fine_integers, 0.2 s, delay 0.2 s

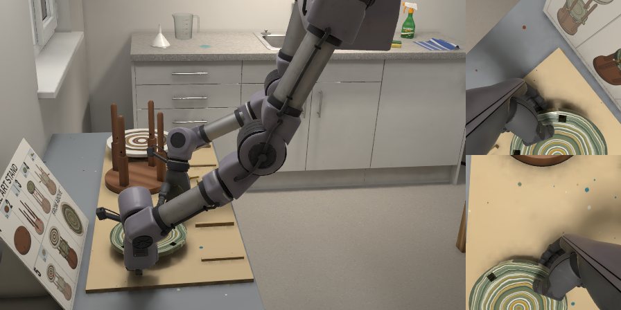R 421 -109 852, 28 82 -50, -16 -47 -87, 26, tips 15 27 124, 22 68 125, 5 67 125, -11 40 66, -27 37 60. L 462 64 852, 9 -86 -50, 5 -50 87, 26, tips 15 -26 124, 22 -67 125, 5 -67 125, -11 -40 66, -27 -37 60. Base. Camera 245 1254 1629, -1 -92 -39, -100 0 3
42058,-10929,85167,-20692,3473,-1971,2559,1536,2661,12424,2231,6755,12526,500,6686,12517,-1129,4004,6646,-2698,3735,5978,46215,6440,85151,20934,1098,616,2605,1534,-2615,12440,2230,-6744,12532,500,-6696,12528,-1129,-3999,6612,-2699,-3741,6001,0,0,0

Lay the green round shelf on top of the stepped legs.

42066,-10951,85175,-20692,3474,-1972,1784,1536,3161,12424,2231,6255,12526,500,6185,12517,-1146,4002,6591,-2727,3727,5917,46213,6591,85152,20938,1083,602,1747,1534,-3215,12440,2230,-6244,12532,500,-6196,12528,-1128,-3996,6547,-2706,-3765,6030,0,19,4
